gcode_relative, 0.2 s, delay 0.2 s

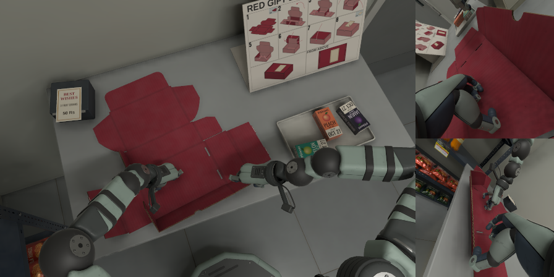R 390 -158 75, 6 6 -100, 61 79 8, 28, tips 13 12 91, 13 67 91, 5 37 62, -9 34 55. L 505 47 3, -4 18 -98, -19 96 19, 26, tips 13 -12 91, 14 -64 89, 5 -37 63, -9 -34 55. Base. Camera 239 54 1038, 31 -17 -93, -44 -90 2

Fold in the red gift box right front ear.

T1 G91 G1 X17.7 Y3.1 Z-9.5 A0.1 B0.1 C-0.2 S27.8
T2 G91 G1 X0.6 Y0.1 Z-0.3 A0.0 B0.0 C0.0 S27.2
T2 M100 (index) -0.8 -1.1 1.3
